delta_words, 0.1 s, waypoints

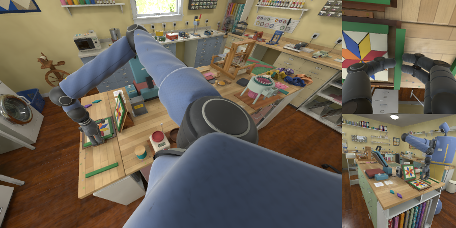R -470 674 394, 0 100 -1, 47 -1 -88, 12, tips 0 -18 159, 15 16 160, -15 16 160. Base. Head -63 47. Camera 719, 0 74 68, 100 0 0

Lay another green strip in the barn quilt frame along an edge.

R left 5 down 1 away 15 tipaway 1 close 12t500504498i500497499m500497499 B500500500 E501500
